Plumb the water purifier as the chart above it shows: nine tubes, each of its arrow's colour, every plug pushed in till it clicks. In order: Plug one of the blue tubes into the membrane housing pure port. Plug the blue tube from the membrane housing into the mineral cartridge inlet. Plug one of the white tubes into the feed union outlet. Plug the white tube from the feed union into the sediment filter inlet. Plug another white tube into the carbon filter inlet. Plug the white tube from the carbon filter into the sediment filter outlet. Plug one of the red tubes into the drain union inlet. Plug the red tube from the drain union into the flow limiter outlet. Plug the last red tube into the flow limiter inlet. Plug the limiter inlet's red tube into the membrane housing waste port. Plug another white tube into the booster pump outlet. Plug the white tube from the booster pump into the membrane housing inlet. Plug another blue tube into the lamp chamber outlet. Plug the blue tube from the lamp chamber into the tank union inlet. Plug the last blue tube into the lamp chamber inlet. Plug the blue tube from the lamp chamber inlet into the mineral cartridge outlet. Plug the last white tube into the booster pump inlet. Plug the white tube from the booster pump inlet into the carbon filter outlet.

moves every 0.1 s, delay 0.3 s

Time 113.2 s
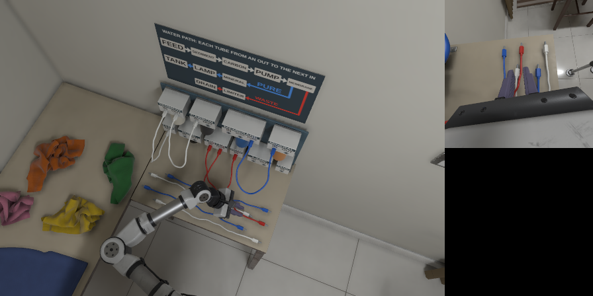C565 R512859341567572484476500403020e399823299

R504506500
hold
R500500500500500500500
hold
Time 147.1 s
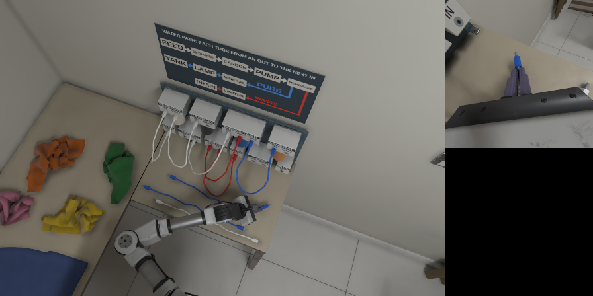C565 R531868349564570532539506408005e407833306

R501499517507482504500
R501501519508482505500
R501501520508483506500
R500499522507483506500
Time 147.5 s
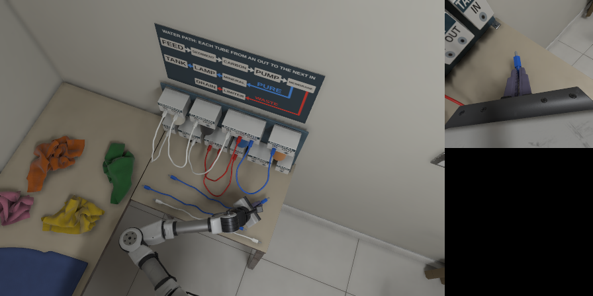C565 R531867354553568551557516420005e410836308

R500497524506483507500
R499494525505483507500
R499490526504483508500
R498487526503484507500
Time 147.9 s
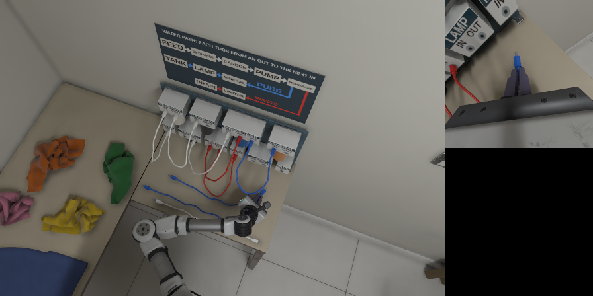C565 R531867363532565569574529439005e421837317

R498485524502486505500
R498489520501491502500
R500494514500495501500
R501497508
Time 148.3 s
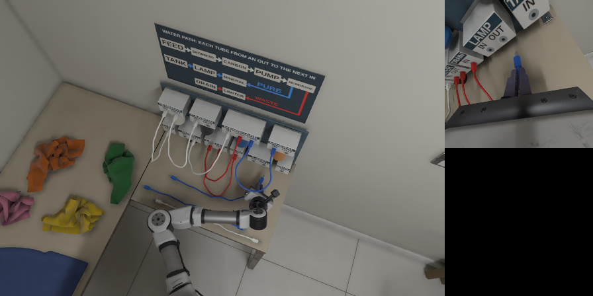C565 R530862374508563577583539460005e434832325

hold
R500500500
hold
hold
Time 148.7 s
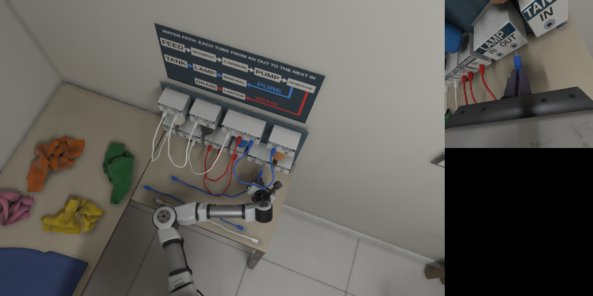C565 R530860379501563577585541465005e440830328

hold
R501501502502498499500e501496501
R502501505504497499500e505490503
R503500507e503488503
R503500508e502491502
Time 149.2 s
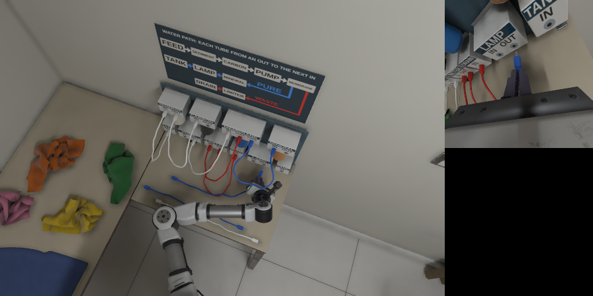C565 R530860379501563578585541466005e439830328

R503500510e504492502
R504500510
R504500511
R505499512
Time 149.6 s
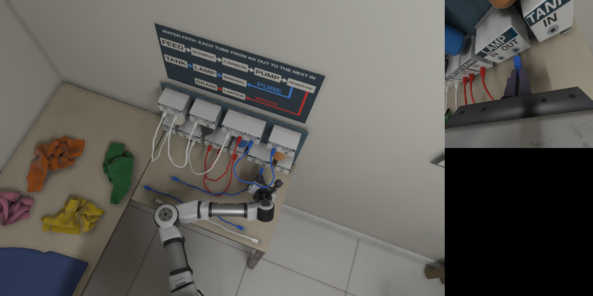C565 R531860383500560580586541469005e441825329

R505499513
R505499513
R503500513
R502501509
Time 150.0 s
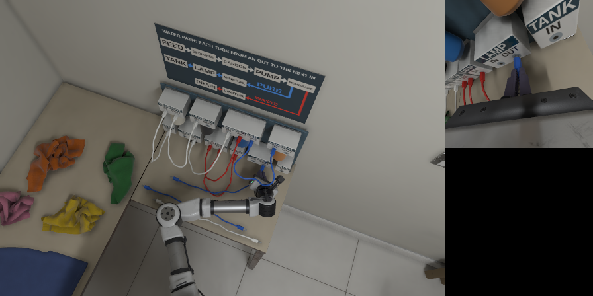C565 R533860387499561579586541469005e444824330

R502501509
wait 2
R500501502
R498501496502501499515
R498501497
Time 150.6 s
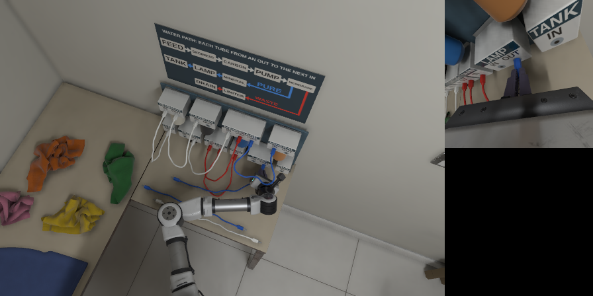C565 R533860388499562579586541469005e445824330

hold
hold
hold
hold
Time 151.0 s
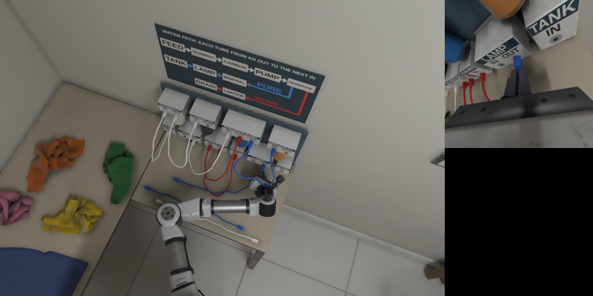C565 R533860386500561580586541469005e443825329

R500500499500500500513
R501498495500499500500
R504497489500497499500
R508499479500495498500e511489504
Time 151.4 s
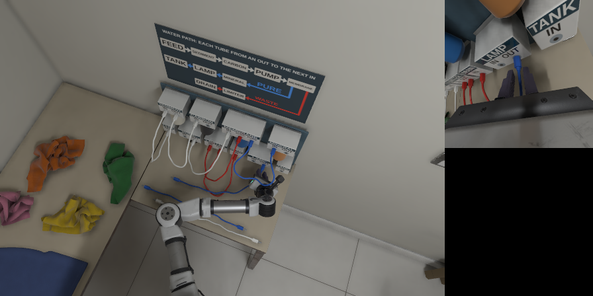C565 R533860387500560580586541469027e443825329

R510502469501494497500
R503504459501491494500
R492506453500488491500
R476502457499487490500
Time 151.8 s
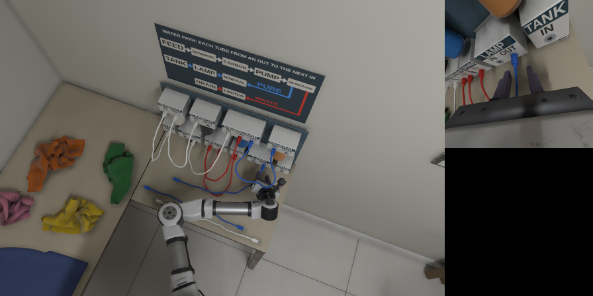C565 R535860380497560580588539474033e447822331

R461498465499486490500
R451496475499486490500
R447494483498487491500e457453487
R445493489498487492500e460391482
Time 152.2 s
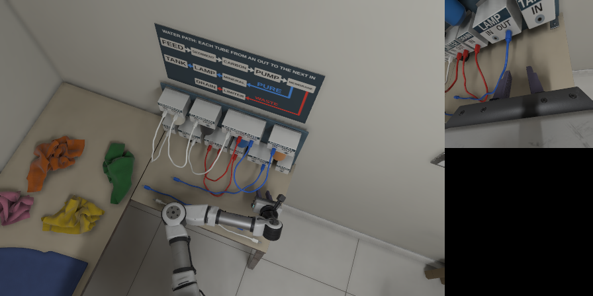C565 R529861362492560579596527489033e443829329

R443492493498486493500e460412474
R442495497497486493500e453467467
R443496502497487493500e451498465
R444497506498488495500e452502463
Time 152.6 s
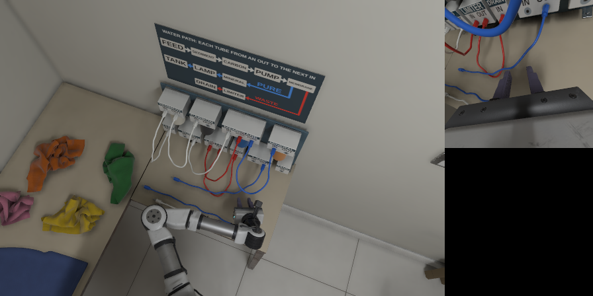C565 R507858355485562577599515507033e426802321

R445498509499488496500e459503463
R446502514499487496500e465505465
R448506518498487496500e471505468
R451511522498487497500
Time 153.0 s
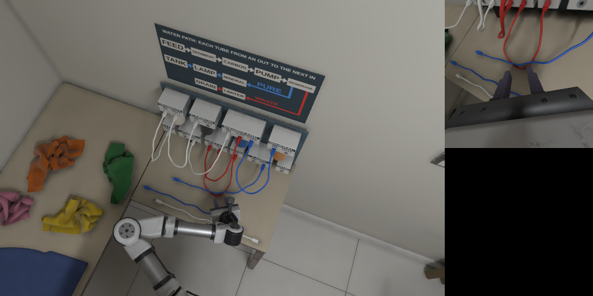C565 R483857356478567571597506525033e406802305

R456515526499487497500
R466518527500489498500
R477520524500491499500
R488516518500494500500
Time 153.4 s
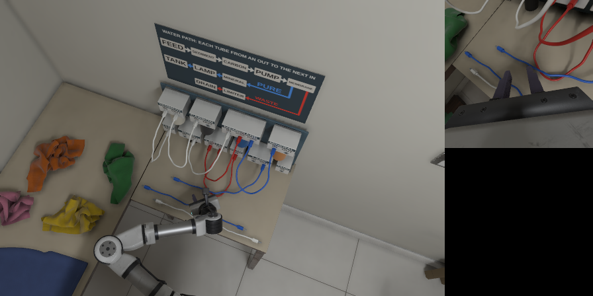C565 R462860364469570564590501543033e396805294

R495511511500497500500
R498505505
hold
R500500500500500500500
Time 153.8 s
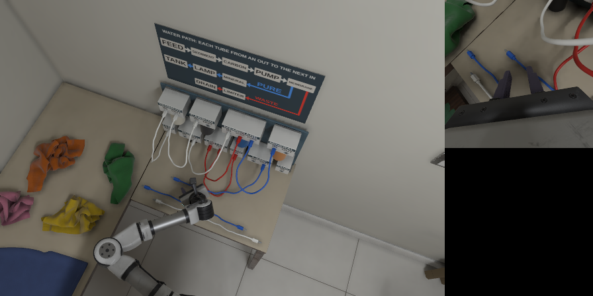C565 R453867372463571560585500553033e396809295

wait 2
R499501503
R496503506500501500500
R492508512499502500500
R488511516499503500500
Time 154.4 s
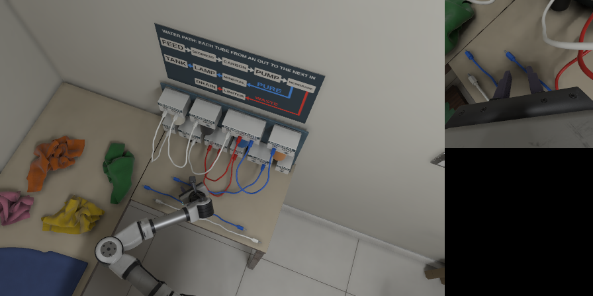C565 R452868374462571560584500554033e397810296

R488515516
R489516514500502499500
R494514509
R497510504500501500500
